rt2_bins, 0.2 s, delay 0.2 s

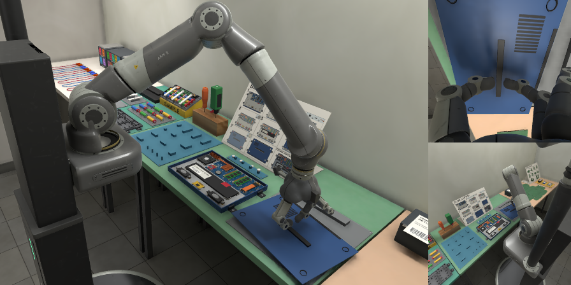R 479 -409 51, 4 0 -100, 99 -10 4, 15, tips 0 -21 158, 30 123 159, 0 17 160, -30 124 158. Base. Camera -224 -868 737, 56 68 -47, 79 -61 5

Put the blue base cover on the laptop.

0 129 129 119 128 128 128 230 128 128 128 128 128 128 128 128 128 128 128 128 128 128 128
